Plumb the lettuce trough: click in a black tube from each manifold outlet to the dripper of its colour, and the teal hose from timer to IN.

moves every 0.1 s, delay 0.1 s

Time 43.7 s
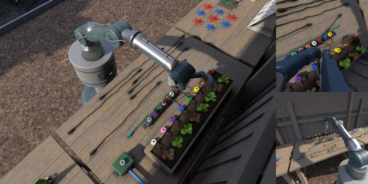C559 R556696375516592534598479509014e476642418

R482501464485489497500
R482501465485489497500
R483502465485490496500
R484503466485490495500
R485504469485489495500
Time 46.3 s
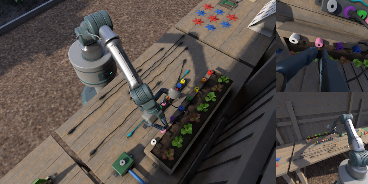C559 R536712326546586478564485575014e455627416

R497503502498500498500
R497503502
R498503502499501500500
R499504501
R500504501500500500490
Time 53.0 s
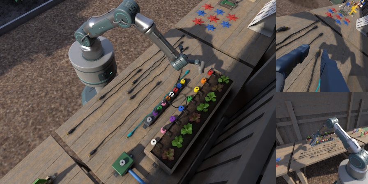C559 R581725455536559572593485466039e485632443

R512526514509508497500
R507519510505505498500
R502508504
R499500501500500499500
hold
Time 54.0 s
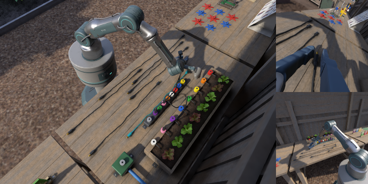C559 R585736460545550574588486455024e491640442

R498509500
R498507500
R498506500
R499505500
R499503500
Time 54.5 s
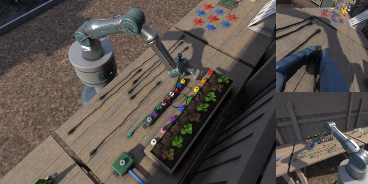C559 R585741460545550575589486456020e492643441

hold
R499502500499500500490
hold
hold
hold
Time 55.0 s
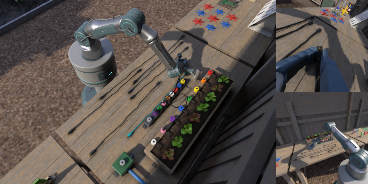C559 R585741460544550575589487456014e493643441

hold
R500501499500501499495
hold
hold
R497486493499500501500
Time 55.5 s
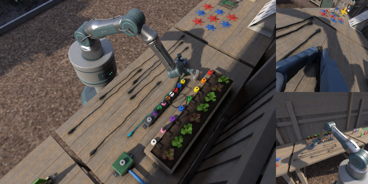C559 R585741460545549575589486456014e493644441

R494470485498499501500
R490457477494496501500
R488455473490494502500
R488456470488491503500
R487458468486490503500
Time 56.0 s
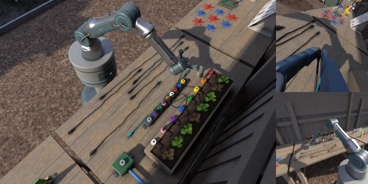C559 R581724450539558572591484463014e486635440

R487461465485489503500
R486462463484489502500
R485465460484489501500
R484466459484490501500
R484469457484490501500
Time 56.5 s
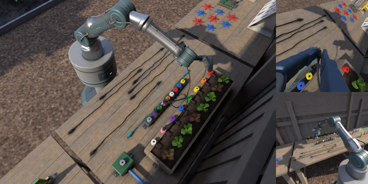C559 R574704429524577559597480487014e480629439

R484471456484490500500
R484474455484489499500
R484476454484489499500
R484479453484490499500
R484481453484490498500
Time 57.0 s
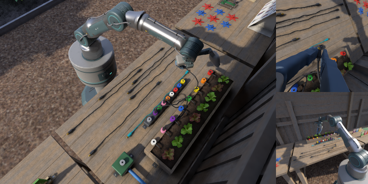C559 R567690405515592537597479512014e478630435

R484484454484490497500
R484487454484490496500
R485490455484490496500
R485493456484490496500
R486496457485490495500
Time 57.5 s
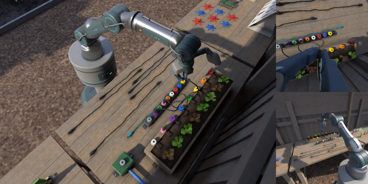C559 R559684380516598513591480536014e475630430

R486500458485491494500
R487504460485491493500
R488507463484491493500
R489511466485491493500
R490515469485491492500
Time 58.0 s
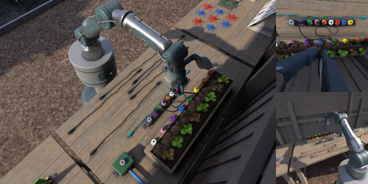C559 R553686358527596490580483557014e466624429

R492519472486491491500
R492524476486491490500
R493532480488492491500
R494538484490493492500
R496538489494496495500
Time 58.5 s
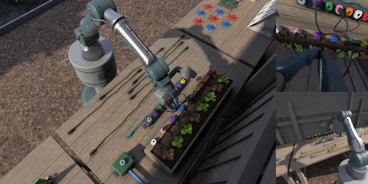C559 R549700344545586475566486574014e458618429

R498532495
R499518500
hold
hold
hold
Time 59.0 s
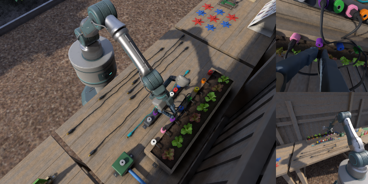C559 R549711342549583473564487575014e459621426

hold
R499501500
R499503500499500500500
R499505500
R500505501
R499504501
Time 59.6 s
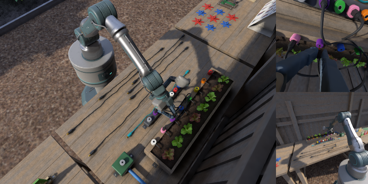C559 R549713342548583472564488576014e459621426

R499504501
R499505500
R499506500
R499508501499500501490
R499512501498500503500
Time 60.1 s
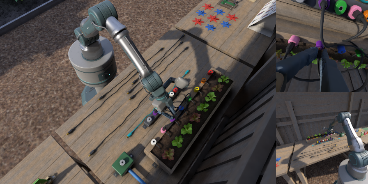C559 R549715342549583472564488576014e460622425

R498517501499500504500
R497521502501500505500
R497525502502500505500
R496528502503500505500
R496528502
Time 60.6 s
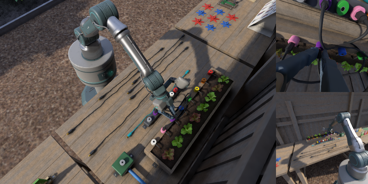C559 R549717342547582468565493576012e461623426

R497526502
R499514501504500503500
R500506501503500502500
R500500500501501501500
R500497500500501500500
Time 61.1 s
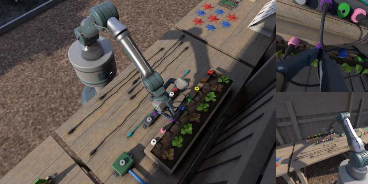C559 R548718342546583469564493576012e461623425

R500496500
hold
hold
R499498501
hold
R499498501500500500500
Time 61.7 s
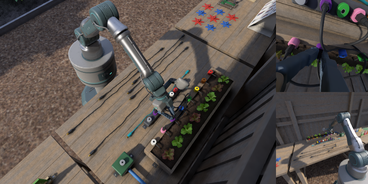C559 R548718342545584469565493576012e461622426

hold
R499498501500500500510
R499498501500500500508
hold
hold
R496493503499500500500
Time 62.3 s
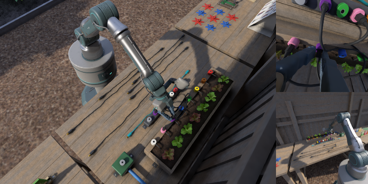C559 R548718342545584470565493576020e461622426

R489478507
R482464514500500500500
R476457520502501502500
R473457524505502505500
R472458527508503508500
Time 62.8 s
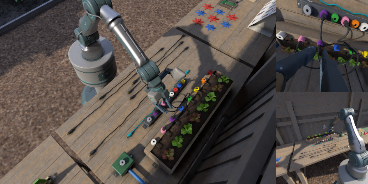C559 R540703348544585470565493575020e454614433

R471462531511505510500
R472468534513505512500
R474477536515505513528
R478487536516506513500
R481496536516506513500
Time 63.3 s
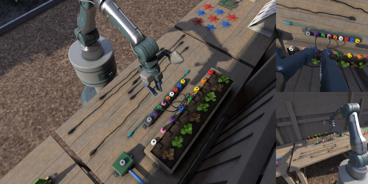C559 R526686365524596486573491567024e446606442

R484506535516506512500
R488514534516506511500
R492522533516505511500
R494527531517505511500
R496532529517506511500
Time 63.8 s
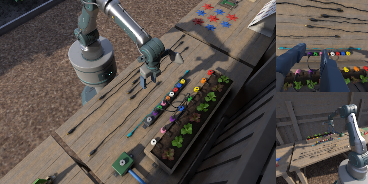C559 R519693382504599512582490556048e450608441

R498535527517506510500
R500537525517506509500
R501538522517506509500
R502538519517506508500
R502538517517506508500
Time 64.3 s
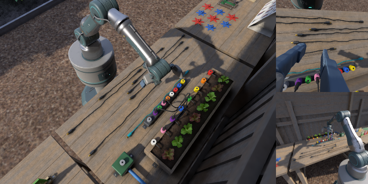C559 R519712395489590542590491543048e461618432

R502536514517506507500
R502533511515505506500
R501531508511504504500
R500524505506502503500
R500512502502501501500
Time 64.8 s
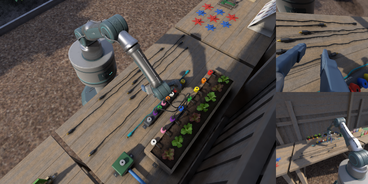C559 R520731401484574565594492532048e471635420

hold
R499499501
hold
R500497501500502499500
R503494502500507499500
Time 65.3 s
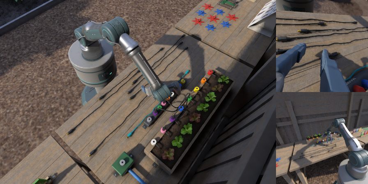C559 R520733402485574566594492532048e472638418

R505492503500512498500
R507493505500516497500
R509494505500519497500
R510496506499519497500
R512497507499519497500
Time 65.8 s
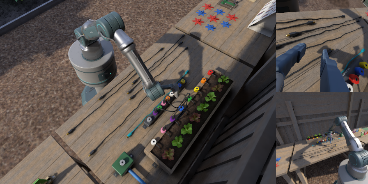C559 R524730403505574567599488505048e467632420

R513498508499519497500
R513499508499519497500
R513500508498519497500
R513501508498519497500
R512502508498519497500
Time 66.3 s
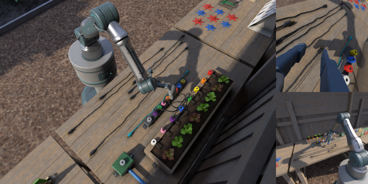C559 R531731407532575558594483471048e461623425

R511503507498518497500
R509504505498518497500
R507505504498517498500
R505506503498514498500
R503505502498510499500
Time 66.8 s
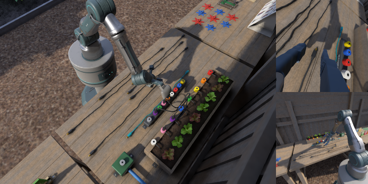C559 R537734410552574542579477443048e457617431

R501503501
R500500501500501500500
hold
hold
hold
R496502504500500500475
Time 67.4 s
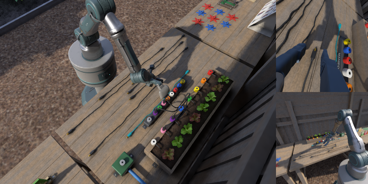C559 R537735410555575538575476438048e457616432

R493505507
R494508506
R498510502500500499488
R500510501
R500507500500500500500
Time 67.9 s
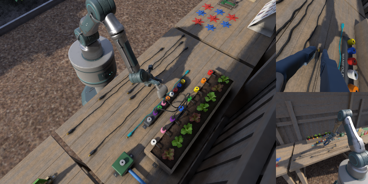C559 R536739412555574538575476438020e458617432

R499505501
R499506501
hold
R500503500500500500490
hold
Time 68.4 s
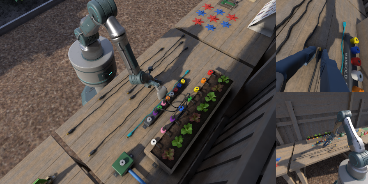C559 R536741412555574538575476438019e459618430

hold
R500502501
hold
hold
R496486495499499501500
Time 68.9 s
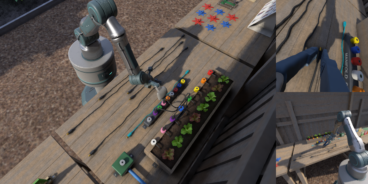C559 R535742412555574538575476438014e459618430

R492470490498498501500
R490461489494493503500
R491464490491488506500
R495471491490486507500
R497476493489485506500
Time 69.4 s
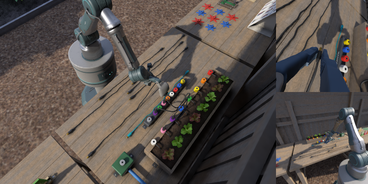C559 R532728408548579537582475448014e453612435

R497479495489485505500
R498479495488485505500
R498481494488485504500
R499481494488486504500
R500482494487486503500
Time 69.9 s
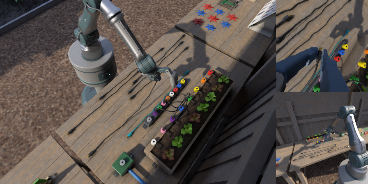C559 R531717404530590530594476478014e452609441

R501484495487486503500
R501485495487486502500
R501486495487486501500
R502486495487486500500
R502487494487486500500
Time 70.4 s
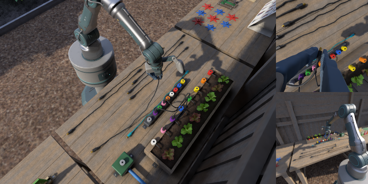C559 R532709401520597514597478509014e452606447

R503488494487486500500
R503489495487486499500
R504491495487486497500
R504491495487486496500
R504492495487486496500
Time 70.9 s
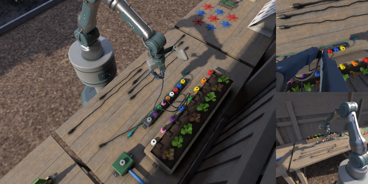C559 R534704397521598496590482540014e449604452

R505493495487487496500
R506494495487487495500
R506495495488486494500
R506496495488486493500
R506497495489487493500
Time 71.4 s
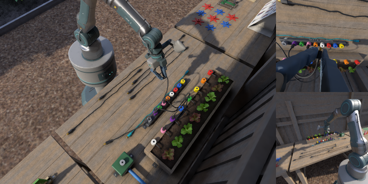C559 R538701394533592480575487565014e445601457

R506498495489487492500
R507499496489486491500
R507500497490487491500
R506500497492488491500
R505501497493489492500
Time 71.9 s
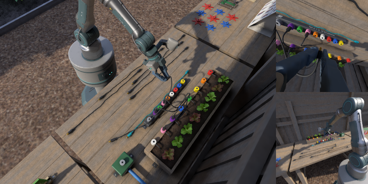C559 R542701392552581474554492584014e442600458

R504501497493490493500
R505502498494491493500
R507505498495491492500
R510510496496491492500
R514514495495492492500
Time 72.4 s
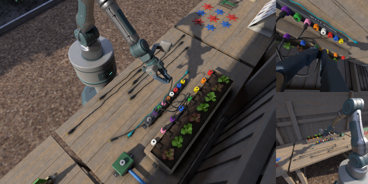C559 R545703391567570477537495593014e442601454

R516528494
R516540495498498498500
R512541497
R505533499
R500518501
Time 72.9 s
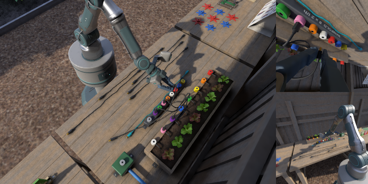C559 R553720388574564479529497596014e455609444

hold
hold
hold
hold
R499499500
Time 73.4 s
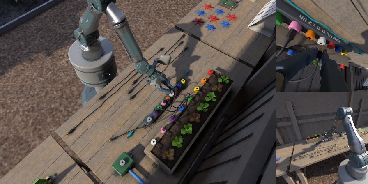C559 R553725388574564479530497595014e457611442

hold
R498499499
hold
hold
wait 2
R499501501
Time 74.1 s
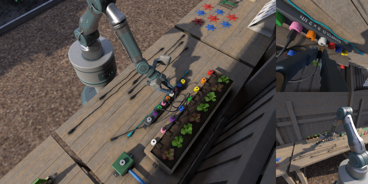C559 R553725388574564479530497595014e457611441

R499504502
R499505502
R499505501
R499504500
R499504500
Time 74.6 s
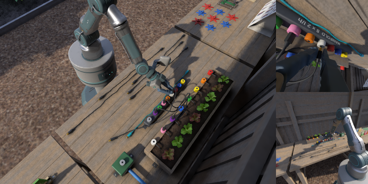C559 R553728388574564479530497595014e458612441

R499503501
R499503501
R499506501
R498509501501500501500
R498508501501500502500
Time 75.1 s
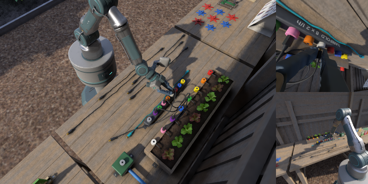C559 R553730388574564479530497596014e459613440

hold
R499502501500501501500
R500498500
R500497500500500500500
hold
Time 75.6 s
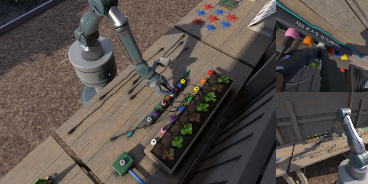C559 R553730388573565479530497595014e460613440

hold
R500497500499500500510
R500497500499500500507
R499497500500500499500
hold
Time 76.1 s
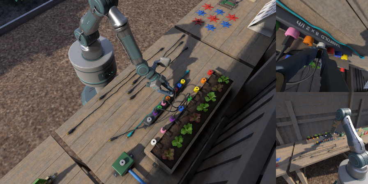C559 R553730388573564479530498595021e460613440

R499499500
R504497499
R508494497
R509493497
R508493497
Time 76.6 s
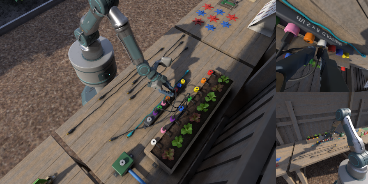C559 R555728387574564479530497595021e460613440

R505495499
hold
hold
R499499500500500500480
hold
hold
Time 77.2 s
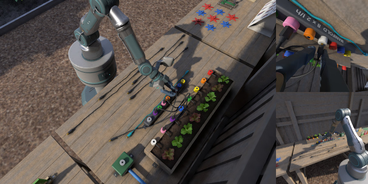C559 R557727386574564479530497595021e460614440

hold
hold
hold
hold
R498501501
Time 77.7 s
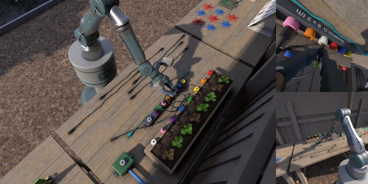C559 R558727386574564479530497595013e461614440

R498505501
R498511502501500501500
R497516502502500503500
R496519503502500504500
R496521503
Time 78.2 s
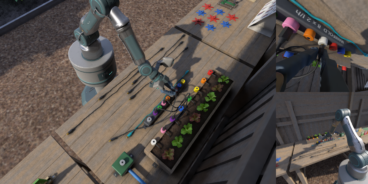C559 R557728386574564479530497596013e461615439

hold
R496517503
R497510502502501502500
R498503502501501501500
R499498501501501500500
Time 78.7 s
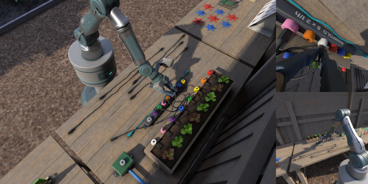C559 R557729386574564479529498596013e462615439

R499495501500500499500
R500494501
hold
hold
R499498501500500500500
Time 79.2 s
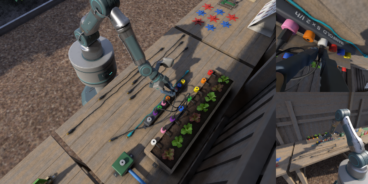C559 R557729386573565479530498595013e461614439

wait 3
R499498501500500500510
R499498501500500500507
hold
hold
R494495501500500499500
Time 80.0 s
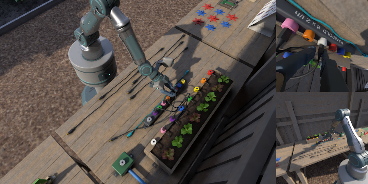C559 R557728386573565479529498596020e461614440

R482483504
R469472507500500501500
R459466507501498504500
R458470506503496506500
R464477502504495508500
